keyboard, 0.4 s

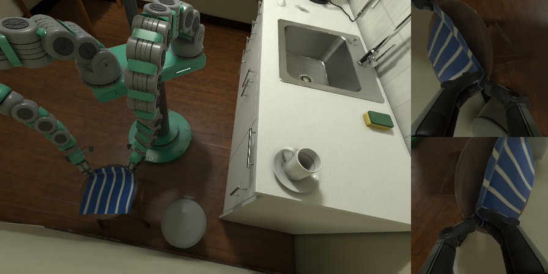R -506 1005 306, 30 85 -43, 48 -52 -71, 0, tips 0 -5 147, 12 5 148, -12 4 147. L -291 1007 324, -38 83 -42, 54 56 63, 0, tips 0 8 146, 12 -3 148, -12 -2 147. Camera 1495, 10 87 48, 99 -11 0

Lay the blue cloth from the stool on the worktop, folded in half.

R> d25 r46 s28 i12 q2 j7 thumb 0 3 -1 index 0 -2 -1 middle 0 -3 -1 L> d20 r47 s25 i6 q2 l4
